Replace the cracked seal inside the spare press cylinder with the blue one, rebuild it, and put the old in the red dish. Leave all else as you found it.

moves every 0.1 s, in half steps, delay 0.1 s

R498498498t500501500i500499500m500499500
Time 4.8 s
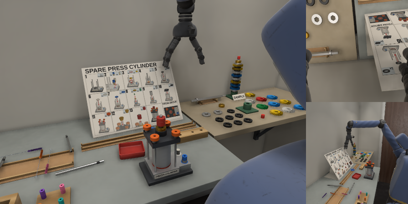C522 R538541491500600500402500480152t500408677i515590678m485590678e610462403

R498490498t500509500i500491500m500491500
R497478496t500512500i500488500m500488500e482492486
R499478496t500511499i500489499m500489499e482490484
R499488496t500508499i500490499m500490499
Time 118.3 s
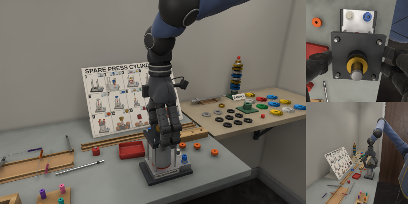C522 R505574381499600500535500406078t500449677i515550678m485550678e611457404

R499474496
R499458496
R500446498
R500440498
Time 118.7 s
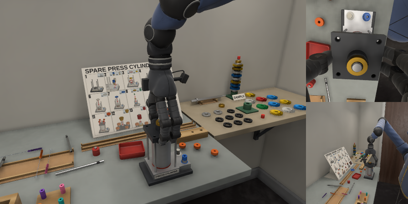C522 R506568381499600500535500406078t500449677i515550678m485550678e612455402

R498440498e512476470
R497450496
R497462496
R498478498
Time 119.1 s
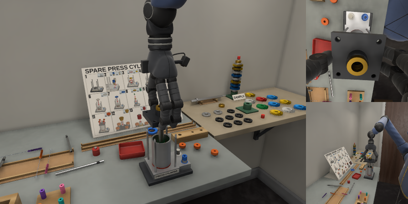C522 R506557381499600500535500406078t500449677i515550678m485550678e616450396

hold
hold
hold
hold
R497484496
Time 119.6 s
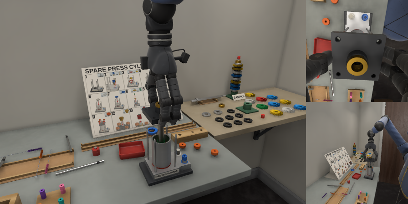C522 R505555381499600500535500406078t500449677i515550678m485550678e616449395

R491470495
R468468484
R442478473e443490477
R416500463e415496479
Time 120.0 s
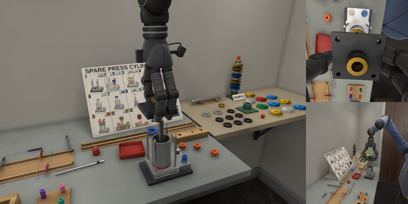C522 R501550379499600500535500406078t500449677i515550678m485550678e614448393

R404520458e399508485
R404540458500500500500e394520494
R412554461500502500500e400532503
R433576468e416542517
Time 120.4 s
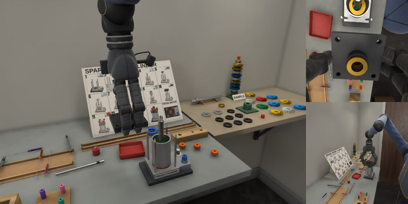C522 R481557370501600500535500406078t500450677i515550678m485550678e593448389

R455596478e431550529
R478606489e449554541
R493610495e462556545
R502606498e468556545
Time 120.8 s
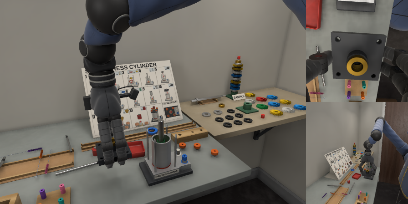C522 R472578367501600500534500406078t500450677i515550678m485550678e576458393

R504596497e471552538
R501574496
R502552498
R502532498
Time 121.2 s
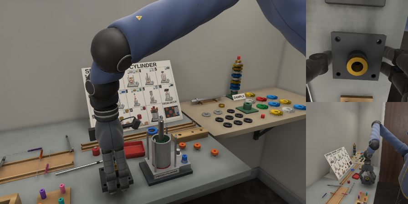C522 R472598367501600500534500406078t500450677i515550678m485550678e569469400

R502520498t500520497i500485498m500484498
R500508498t500507500i500495500m500495500
Rt500499500i500501500m500501500
Rt500498500i500502500m500502500
